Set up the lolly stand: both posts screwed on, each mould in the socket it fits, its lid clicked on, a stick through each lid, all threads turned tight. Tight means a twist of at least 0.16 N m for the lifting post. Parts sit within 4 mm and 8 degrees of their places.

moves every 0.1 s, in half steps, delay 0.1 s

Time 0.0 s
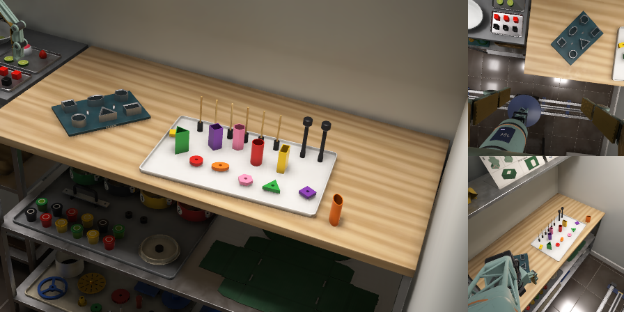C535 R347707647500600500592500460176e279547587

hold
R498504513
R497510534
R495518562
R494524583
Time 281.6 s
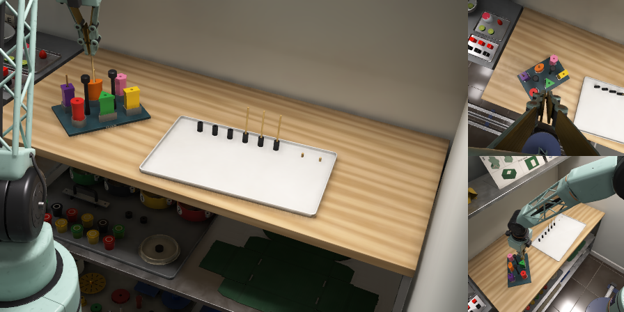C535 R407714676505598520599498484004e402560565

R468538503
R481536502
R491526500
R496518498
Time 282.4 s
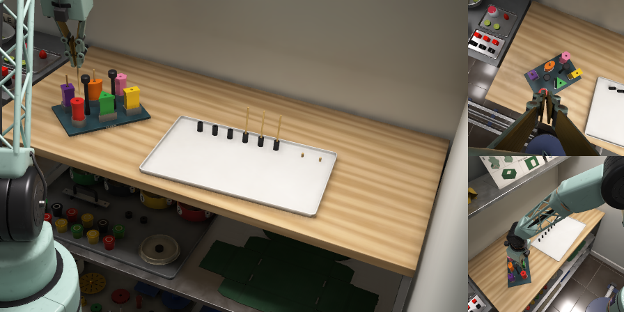C535 R398724677503598520599500485004e399564571

hold
R493504501
R488506501
R488512501
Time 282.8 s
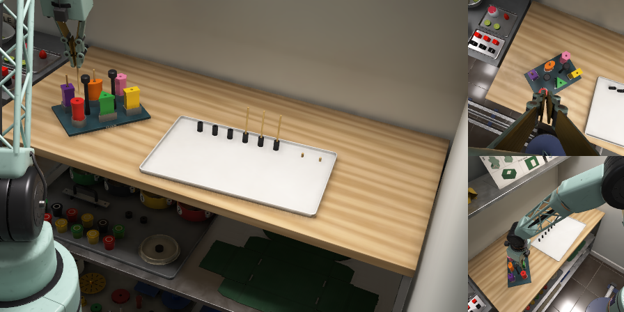C535 R398724677503598520599500485004e399564571

R493514501
R496520500
R498524499
R500532500
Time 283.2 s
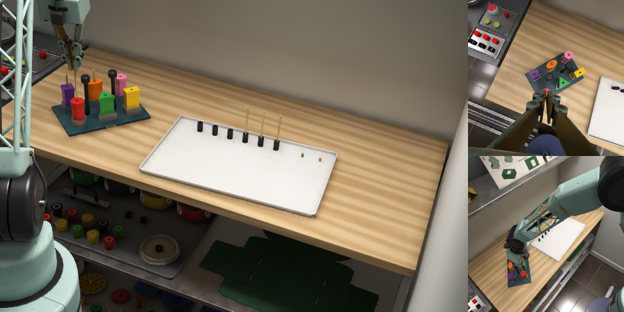C535 R396728677503598519599500485004e397566574

R500542500
R500554500
R500560500
R500560500
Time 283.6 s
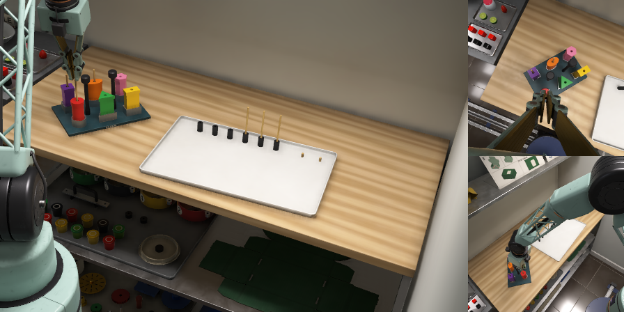C535 R396738677503598519599500485004e397570580

R500556500
R500542500
R500530500
R501514498
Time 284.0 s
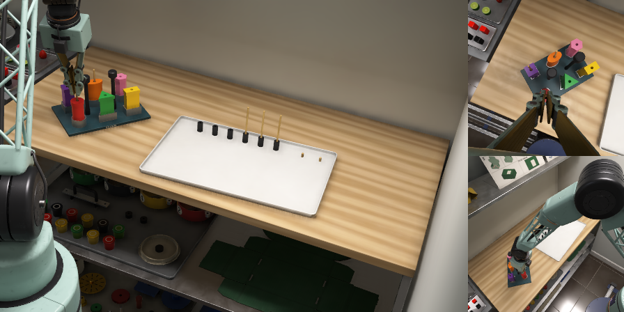C535 R396749677503598519599500485004e397574586

hold
hold
hold
R500502500500500500516
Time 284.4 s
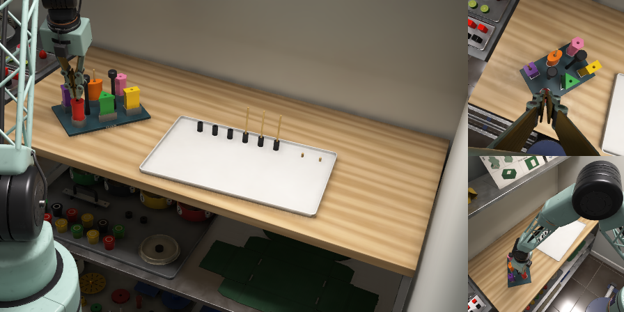C535 R396750677503598520599500485004e397575587

hold
hold
hold
hold
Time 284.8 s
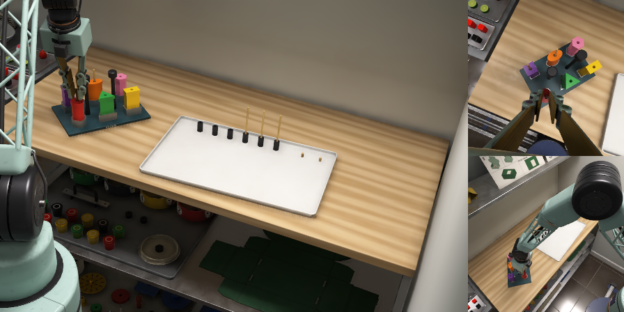C535 R396751677503598520599500485022e397575587

hold
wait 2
R500474500
R500444500
R510416498
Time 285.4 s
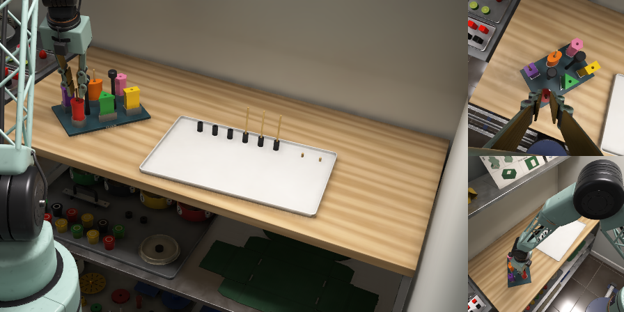C535 R396747677503598520599500485022e397574586

R523410498
R553422496498504499500
R579442493498506499500
R596466492498506499500
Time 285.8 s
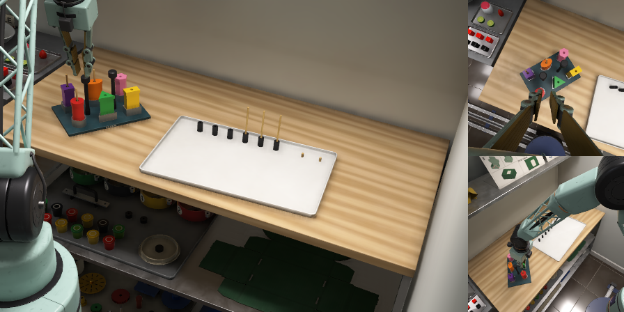C535 R404729676503598520599500484022e400566574

R606478490500506500500
R608490491500506500500
R608496491499508497500
R605498492499508497500
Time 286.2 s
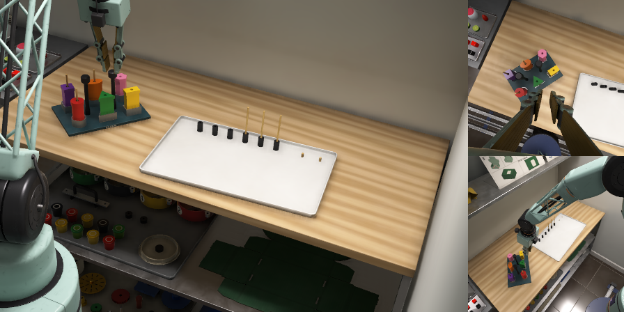C535 R427725674503598520598501480022e411563570

R605500492499506497500
R609504494499506497500
R607504493500508496500
R607502493500508496500
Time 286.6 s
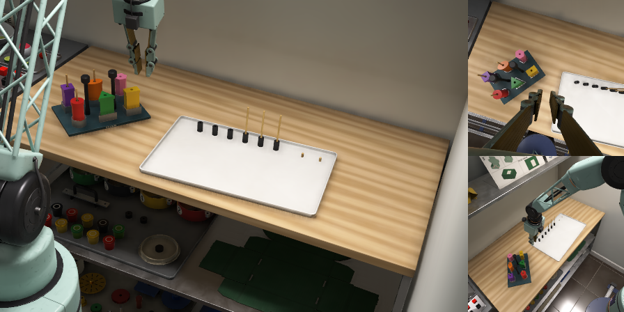C535 R450725672503598519597502475022e423565570

R607502493500506496500
R607504493499506497500
R606504494501508498500
R606504494502508496500
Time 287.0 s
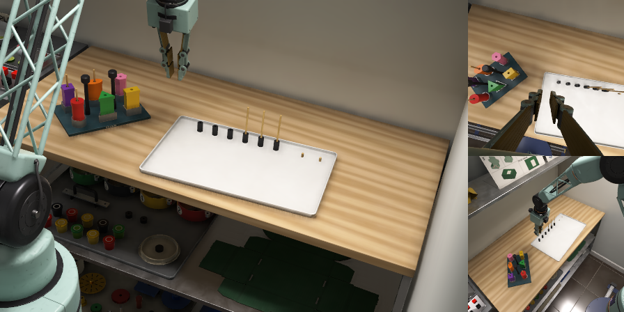C535 R473725671504598518595502470022e434567570

R606504494500506496500
R606506494500506496500
R606510494502508496500
R606512494502508496500
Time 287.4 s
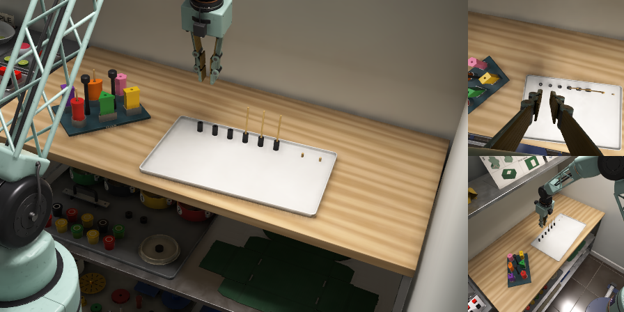C535 R497727670505598518594501466022e446571571

R604516495500506496500
R594526497500506496500
R579534497502506496500
R558542498502504496500
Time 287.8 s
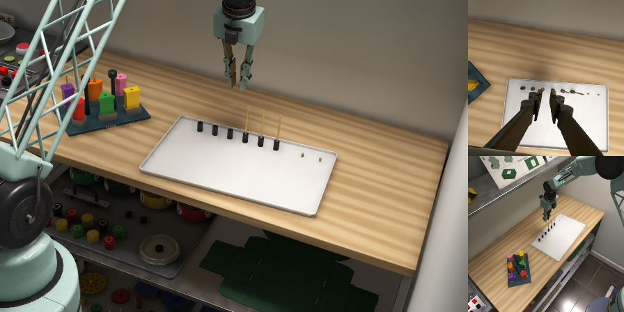C535 R518731669506598518592501462022e459578573

R537544497
R514536498
R503526499
R499512502
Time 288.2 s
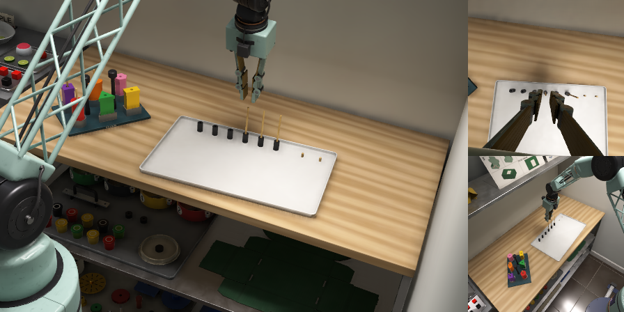C535 R525740668507598518592501461022e466584577

hold
hold
R500520500
R500540500
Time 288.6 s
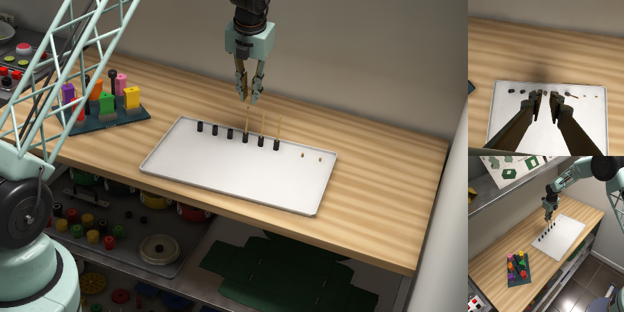C535 R525740668508598518592500461022e466584577

R499552502
R498548499
R500536500
R500524500
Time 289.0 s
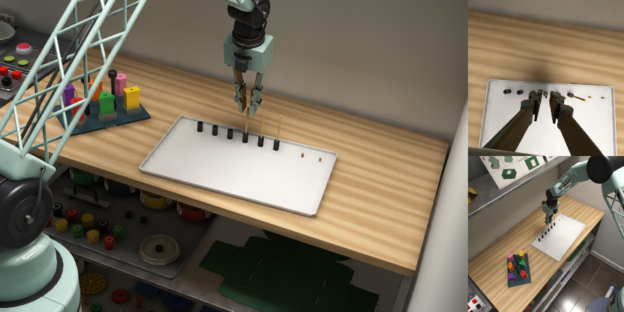C535 R525751669508598518592500461022e468588581

hold
hold
hold
R500500500500500500478
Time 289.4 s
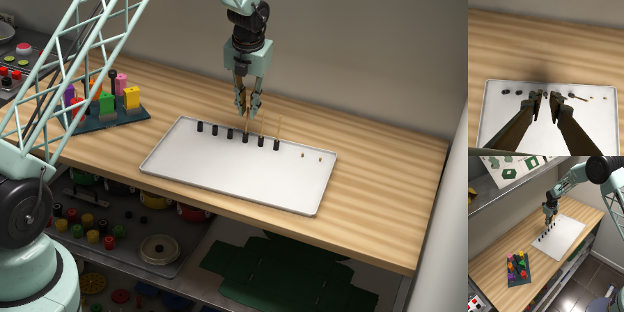C535 R525753669508598518592500461022e469590582

hold
hold
hold
hold
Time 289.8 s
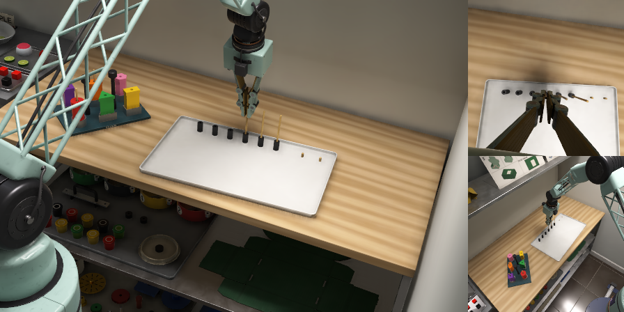C535 R525753669508598518592500461004e469590582

hold
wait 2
R500472500
R500440500
R494410499
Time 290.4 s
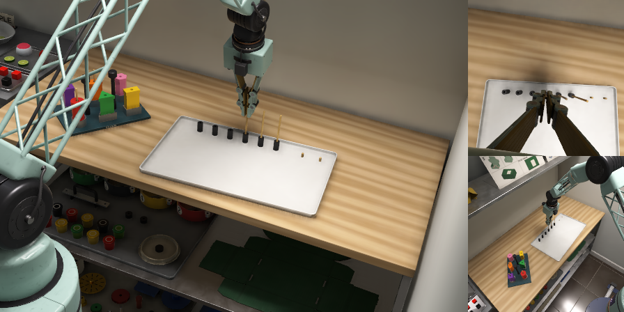C535 R525749669508598519592500461004e467587579

R487402505500496500500
R463406514497494501500
R438422524497494501500
R416452534497494501500
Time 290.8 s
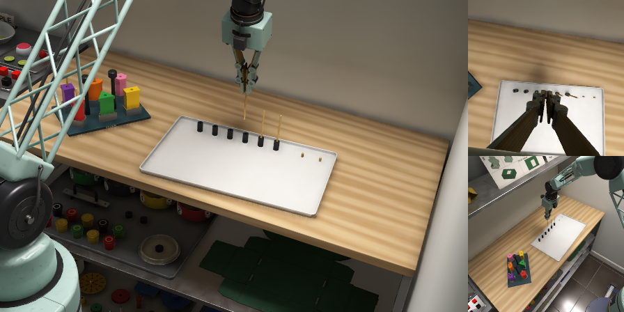C535 R521731670508598519593500463004e461579574

R402472536500492500500
R395484537500492500500
R394490534501494503500
R395494537500494504500
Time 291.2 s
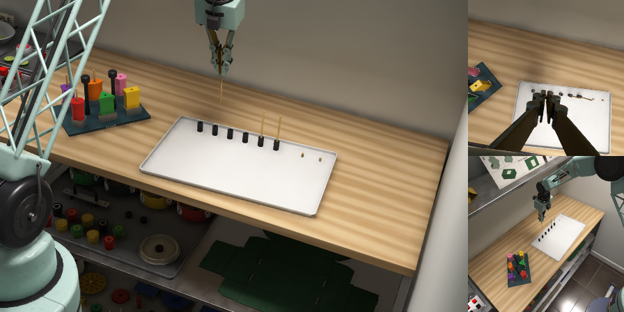C535 R501723677508598519595498467004e448574574

R395494535500492504500
R395494537501492503500
R396496538501492503500
R396496538501492503500
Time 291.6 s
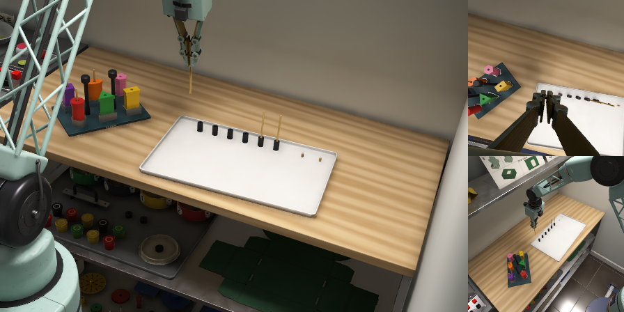C535 R478721685507598519596499472004e437572577

R397496540500492504500
R398494543501492503500
R400494548501492503500
R402492554501494503500
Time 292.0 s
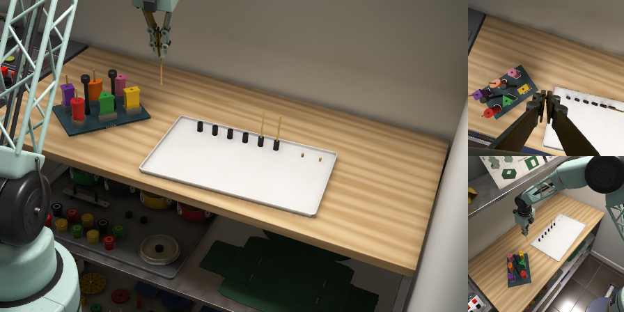C535 R455720693506598519597499477004e426573581

R409488557501494503500
R420488562501492503500
R433492564503492504500
R449502562
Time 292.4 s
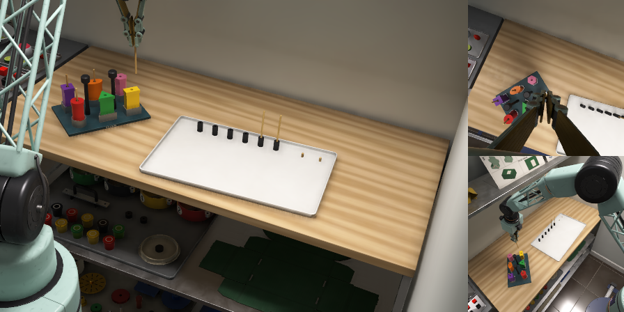C535 R435718705505598518598499482004e416577588

R461510555504496502500
R475522539
R485528526
R493526514
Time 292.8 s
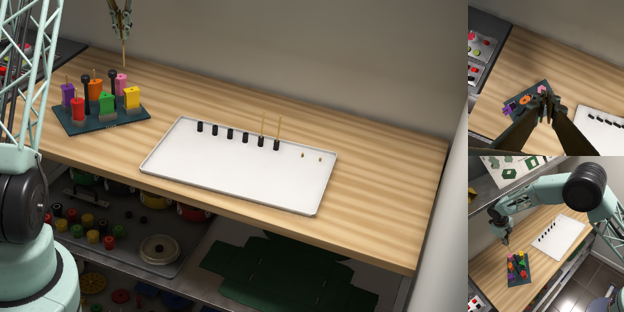C535 R426720717504598518599499485004e412584596

R500518504
hold
R501502498
hold
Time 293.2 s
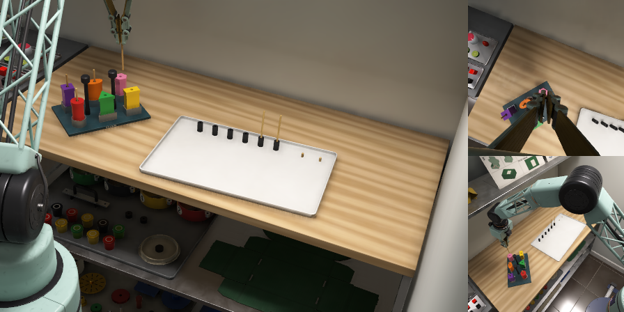C535 R425724719503598520599500485004e412585598

R500502500
hold
hold
R496502500
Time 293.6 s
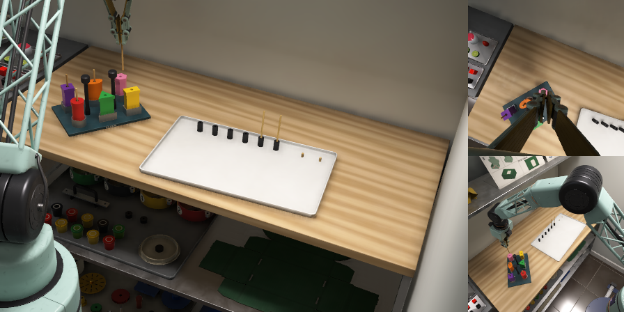C535 R425724719503598520599500485004e412585598

R488506501
R488512501
R493516501
R496520500
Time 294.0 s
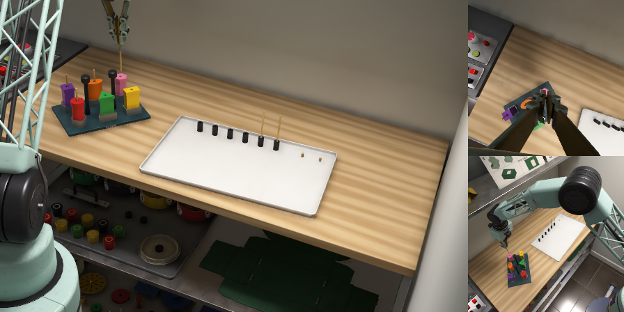C535 R423725719503598520599500485004e411586599

R497524501
R499532502
R502542501
R500552500
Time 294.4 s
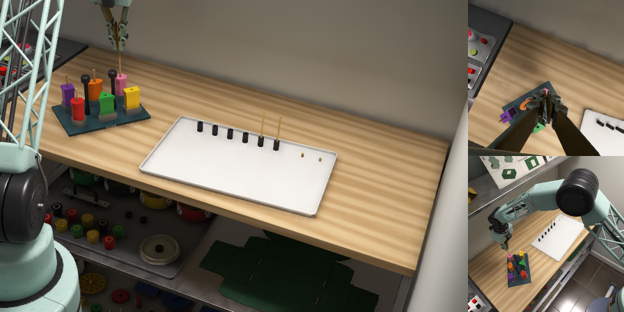C535 R422731719503598520599500485004e411588601

R500560500
R500562500
R500556500
R501542498
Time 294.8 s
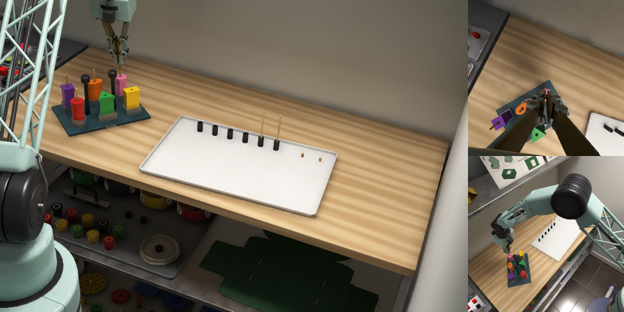C535 R423743719503598519599500485004e412593606

R501530498
R500514500
hold
hold
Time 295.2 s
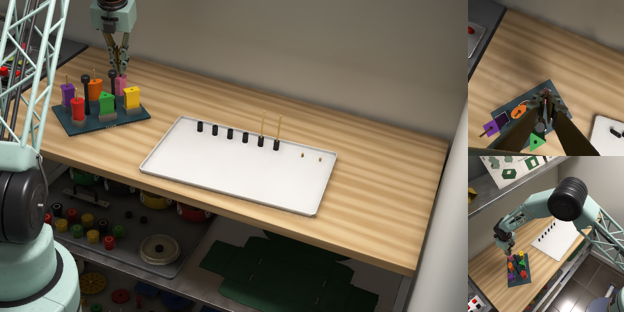C535 R423750719503598520599500485004e412596608

R499502497500500500516
hold
hold
hold
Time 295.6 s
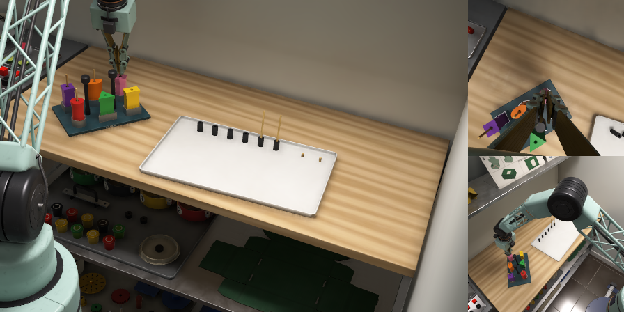C535 R422750719503598520599500485004e412596608

hold
hold
hold
hold
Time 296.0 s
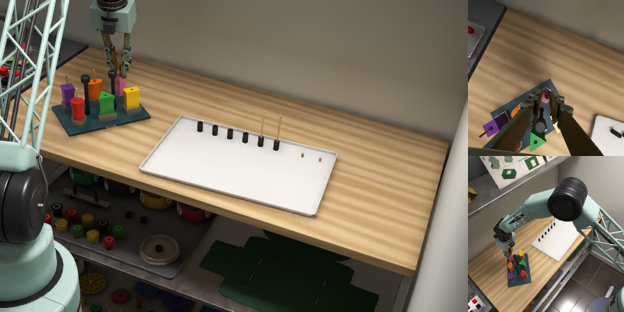C535 R422751719503598520599500485022e412596608

R502474501
R504448495
R517424477
R536422461
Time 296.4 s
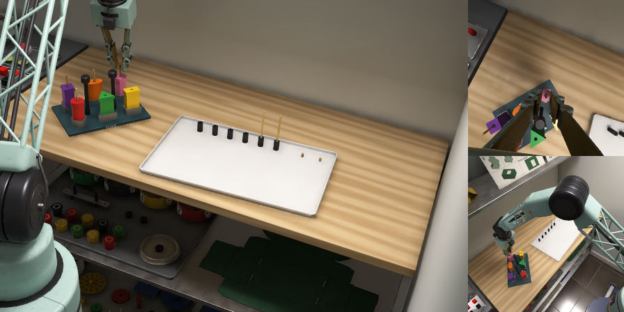C535 R423745718503598520599500485022e412593606

R560434451499504502500
R577454448497506501500
R592474450497506501500
R598484451498506499500
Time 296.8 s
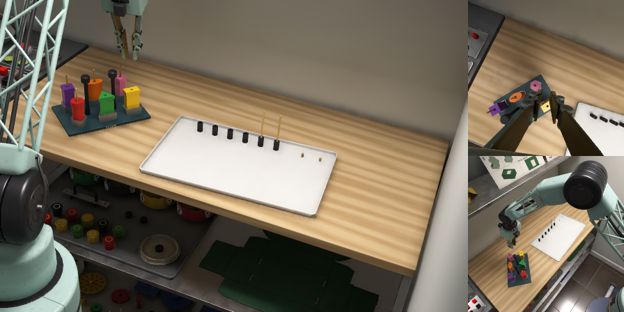C535 R435731709503598520599500483022e418582594

R602490453498508499500
R600492456498508499500
R602496457498506499500
R602498457496506498500
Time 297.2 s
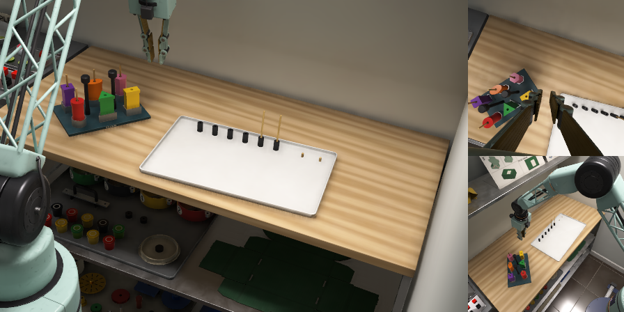C535 R456728699504598521598501478022e429578587

R602498457496508498500
R602498457499508497500
R602498457499508497500
R602498457499508497500
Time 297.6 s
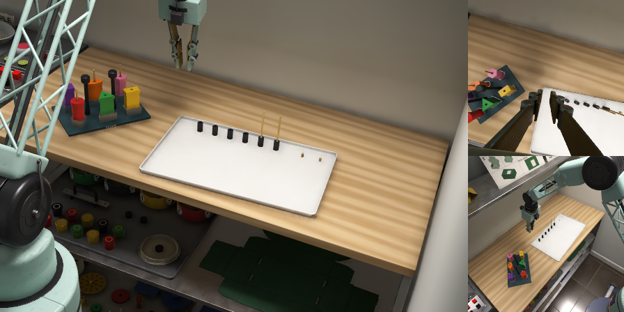C535 R479728689504598520596501473022e440577582

R601498459499508497500
R600500456499508497500
R600502456499506497500
R600504456499506497500
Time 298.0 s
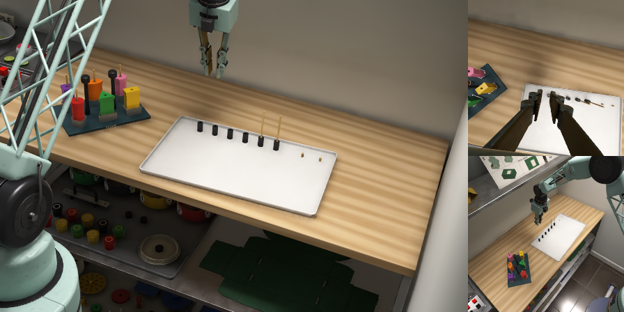C535 R501727680505598519595501468022e451577578

R600506456499508497500
R599512458499508497500
R591522461499506497500
R578532466499506497500
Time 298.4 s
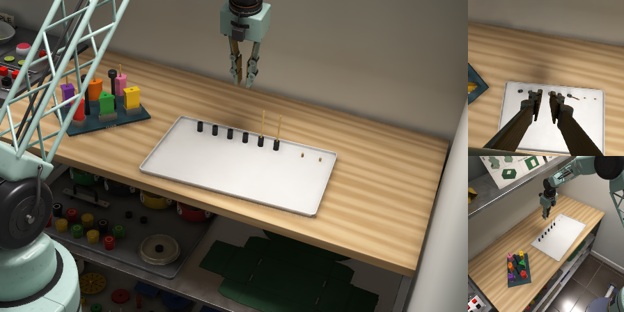C535 R523729671506598519593501463022e462580574

R556540475
R534544483499504497500
R517538492
R505524498
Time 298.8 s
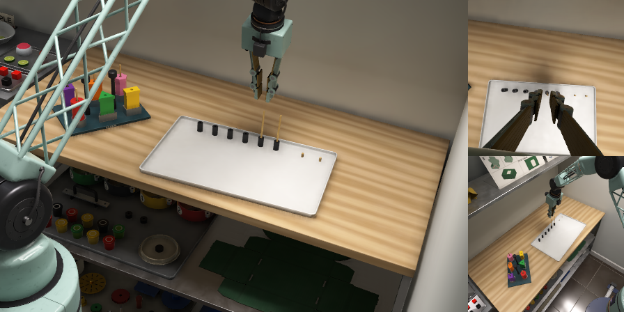C535 R536737665506598519592502461022e472585574

R500512500
hold
hold
hold
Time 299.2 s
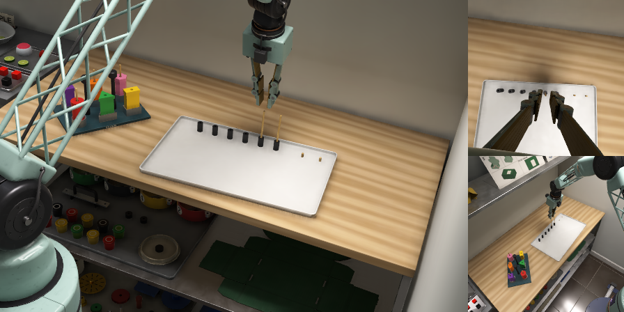C535 R537740664507598518592501460022e472586575

R500520500
R500540500
R500554500
R500548500
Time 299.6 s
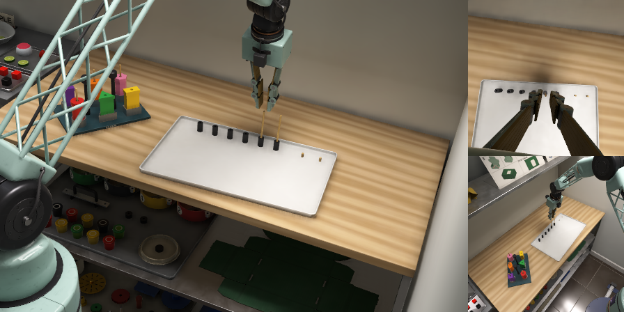C535 R537745664507598518592500460022e474588576

R500536500
R500522500
R500508500
hold
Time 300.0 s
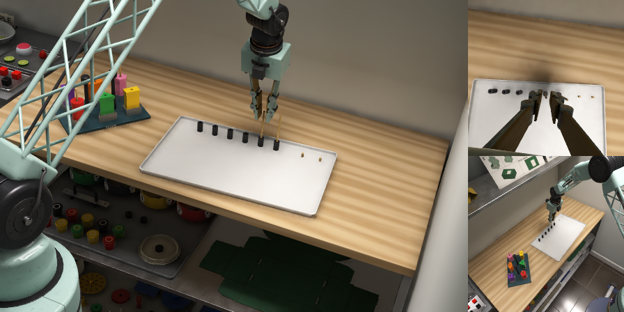C535 R537753664507598518592500460022e476592579

hold
R498498499500500500478
hold
R500500500
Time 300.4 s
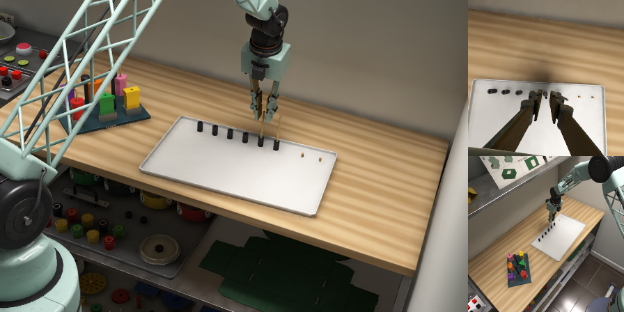C535 R537753664508598518592500460022e476592579

hold
hold
hold
hold
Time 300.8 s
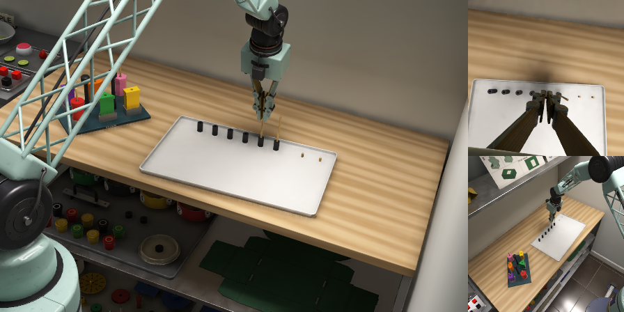C535 R537753664508598518592500460004e476592579

hold
R500472500
R500442500
R494412499500498500500
R486406502
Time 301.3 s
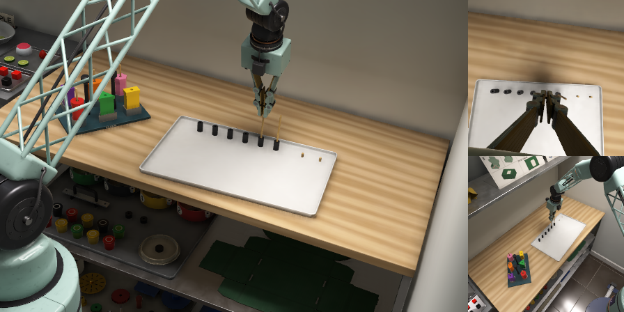C535 R537747664508598519592500460004e474589577

R461410508497496501500
R436422514497494501500
R415446517498494499500
R400462520500492500500
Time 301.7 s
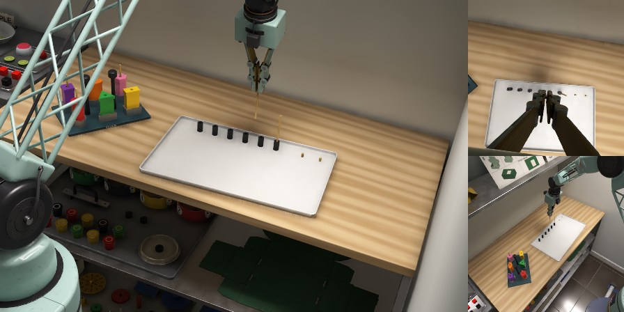C535 R529728666508598519593500463004e465579571

R397476522499492502500
R395480522498494504500
R395482522498494504500
R395482522500492504500
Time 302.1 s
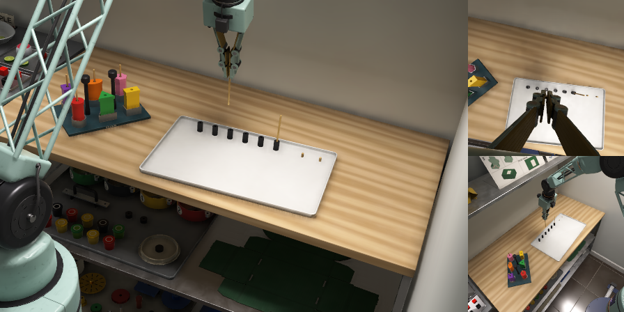C535 R507721670508598519594499467004e451572570

R394484523500492504500
R393486521500494504500
R392488523499494502500
R395486522499492502500
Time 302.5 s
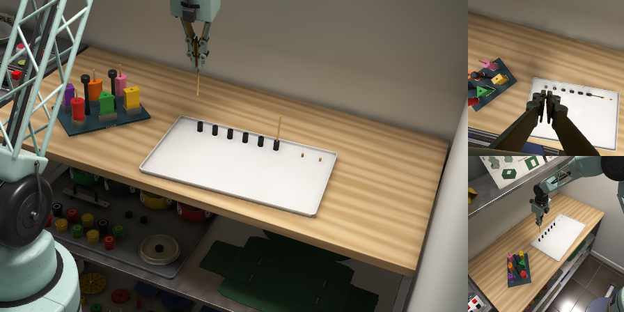C535 R483717675507598519596499472004e439568569

R393486521500492504500
R393488521500494504500
R393490521500494504500
R393492521501492503500
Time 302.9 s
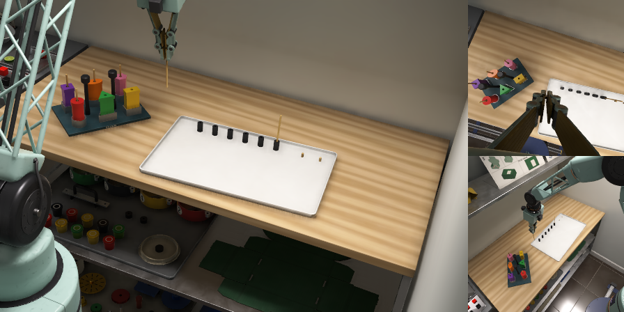C535 R460714679506598519597499476004e427565569

R393496521501492503500
R396498520501494503500
R403506519500494504500
R413512517500494504500
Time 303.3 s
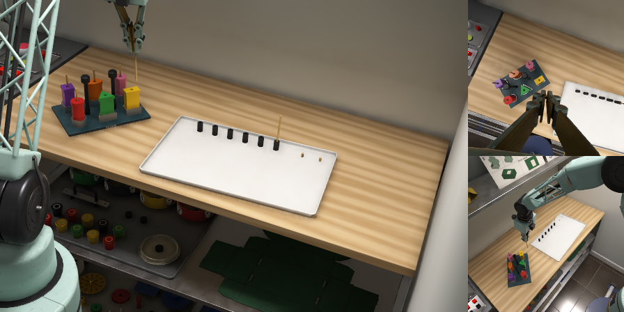C535 R437713683505598520598498481004e416564570

R429524515500494504500
R444532511
R463536509501498503500
R478534505
